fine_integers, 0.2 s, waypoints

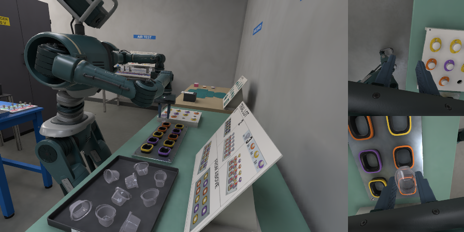R 403 103 95, 0 -2 -100, -100 9 0, 34. L 330 449 173, 0 1 -100, 94 -35 -1, 38. Base. Camera 468 -856 414, -1 95 -31, 100 3 7
40320,10285,9535,21110,-23106,178,3446,33030,44910,17259,-25729,-17787,-91,3830,0,0,0

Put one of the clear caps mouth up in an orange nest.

40958,14747,8635,20025,-24150,22,3220,33026,44921,17254,-25738,-17794,-85,3830,-16,21,-1
